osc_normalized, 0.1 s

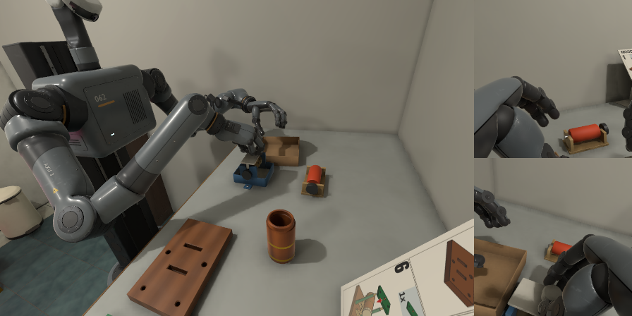R 543 46 904, 9 45 -89, 100 -7 7, 17, tips 17 30 123, 25 63 125, 6 64 124, -13 40 62. L 579 159 933, 38 -63 -68, -87 -1 -49, 50, tips 17 -13 124, 27 -80 125, 6 -80 124, -16 -80 121. Base. Camera 733 -526 1204, -34 81 -48, 94 33 -11

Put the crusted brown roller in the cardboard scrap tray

[0.000, -0.054, 0.095, 0.065, -0.005, -0.001, 0.97, 0.000, 0.000, 0.000, 0.000, 0.000, 0.000, 0.000, 0.000, 0.000, 0.000, 0.000, 0.000, -0.011, -0.044, -0.004, 0.012, -0.007, 0.000, -0.05, 0.000, 0.000, 0.000, 0.000, 0.000, 0.000, 0.000, 0.000, 0.000, 0.000, 0.000, 0.000, 0.000, 0.000, 0.000]
